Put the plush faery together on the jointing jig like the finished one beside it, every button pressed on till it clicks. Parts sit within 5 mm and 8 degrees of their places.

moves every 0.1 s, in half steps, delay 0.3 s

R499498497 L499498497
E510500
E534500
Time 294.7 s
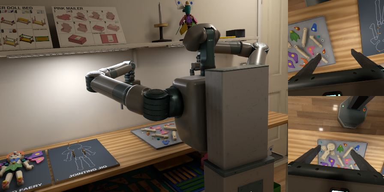C510 R593560619500600500407500463128e676506613 L479582634500600500407500463128e440526559

E568500
E599501
E618501
E620501
E604500
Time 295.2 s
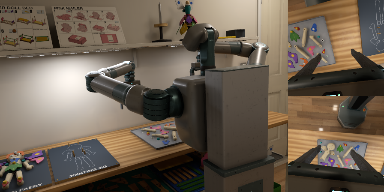C510 R593560619500600500407500463128e676506613 L479582634500600500407500463128e440526559

R500498497 L500498497 E574500
hold
hold
hold
hold
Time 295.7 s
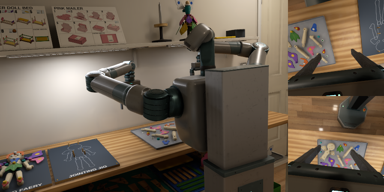C510 R593560619500600500407500463128e676506613 L479582634500600500407500463128e440526559

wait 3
R515498500 L493502479502498499500
R536498503 L485508454502496499500
R563498506 L474514420502492499500
R586498510 L464518391500488500500
R609498514e585542454 L455524369500486500500
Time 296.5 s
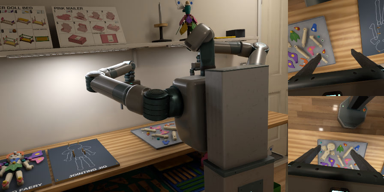C510 R593560620500600500407500463128e677507613 L479582633500600500407500462128e439527558

R623498516e592548445 L452526356498486501500
R623498516e585548444 L449528348497484499500
R612498515 L448530346497484499500
R590498513 L448530346497484499500e437522362
R567498509 L448530346497484499500e445522356
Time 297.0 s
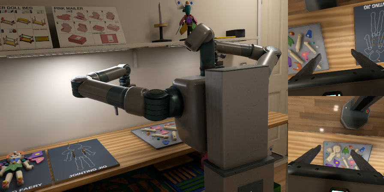C510 R612560622499600500407499463128e692514605 L471587611500600501411500455128e424530540

R538498504 L450528352497484499500e458520360
L455528363497486499500
L463522388497488499500
L472516416
L484508450
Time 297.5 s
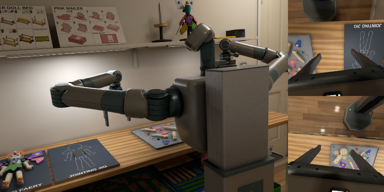C510 R631560625499600500407499463128e705523596 L459593577500600501417500444128e409536504

L495504476498498501500
L499500492
hold
hold
hold
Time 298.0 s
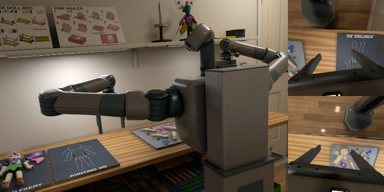C510 R631559625500600500407500463128e704523596 L454596563500600501420500440128e407538493

hold
hold
R501496497 L501496497
R500496496
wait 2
R501498497
hold
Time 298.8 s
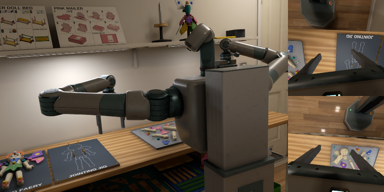C510 R631559625500600500407500463128e704523596 L454596563500600500420500440128e407538493

hold
B502497495
B506489481
B511478463
B514471451
B514469449
B512474457
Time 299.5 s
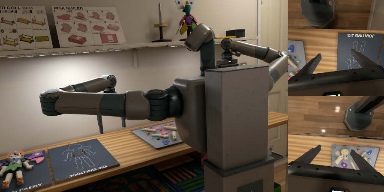C510 R634558624501600500406501465128e708523595 L456596567500600501419501442128e409538498

B508484474
hold
hold
hold
hold
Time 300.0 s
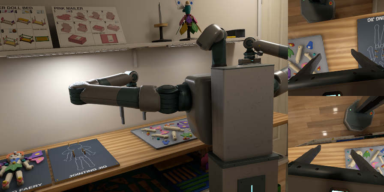C510 R669560626499600500402499481128e735523583 L484596597499600500410499456128e423538536

hold
hold
hold
hold
hold
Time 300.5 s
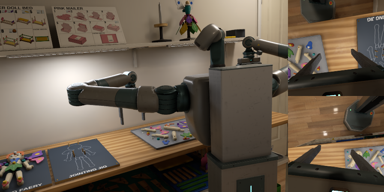C510 R667559624500600500402500480128e734523583 L481596596500600500410500456128e423538536

hold
hold
L503508512
L508518528
L513534553
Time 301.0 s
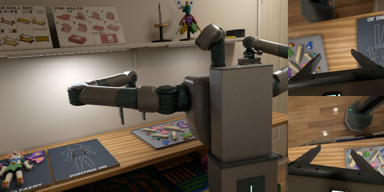C510 R667559625500600500402500480128e734523583 L482596596500600500410500456128e423538536

L517548575500502500500
L521562591
L526570602500502500460
L527574609502502499460e543526596
L527576611503502501460
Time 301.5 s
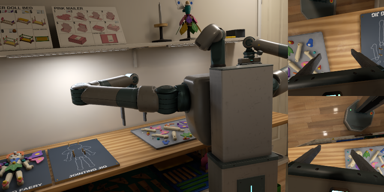C510 R667559625500600500402500480128e734523583 L484601604500600500410500456128e425539543

L522578597503500501460
L518580579503500501460
L511572550503500501479
L505558526
L501534509
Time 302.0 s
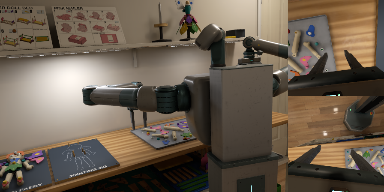C510 R667559625500600500402500480128e734523583 L489617627500600499410500457057e434545563

L501516502
hold
hold
hold
hold
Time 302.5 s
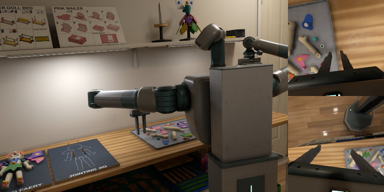C510 R667559625500600500402500480128e734523583 L491628633500600500410500457036e437551568

hold
L498516497500500500494
L498534497500498500500
L498548497
L499548498
L499532498
hold
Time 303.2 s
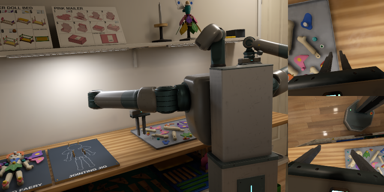C510 R667559625500600500402500480128e734523583 L491631633500600500410500457030e438553568

hold
L499500498502500499470
hold
hold
L501498497500500500500
